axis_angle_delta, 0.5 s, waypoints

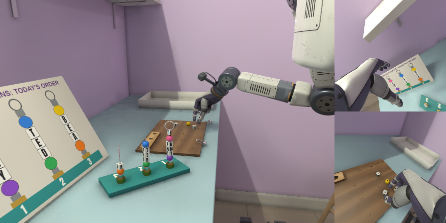R 380 -467 52, 30 18 -94, 51 -86 0, 13, tips 15 27 124, 15 66 126, 6 43 74, -10 41 66, -21 39 60. L 624 -19 495, 0 0 -100, -100 0 0, 96, tips 15 12 123, 21 -106 124, 4 -106 125, -13 -107 122, -28 -104 102. Camera 281 565 364, 21 -94 -26, -98 -21 -2

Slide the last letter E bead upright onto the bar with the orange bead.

right position: 0.6 0.0 -2.0; rotation: -0.07 0.02 -1.00 2.4; gripper: 1.3; thumb: 0.0 0.0 0.0; index: 0.0 0.0 0.0; middle: 0.0 0.0 0.0; ring: 0.0 0.0 -0.1; little: 0.0 0.0 0.0
left position: 0.0 0.0 0.0
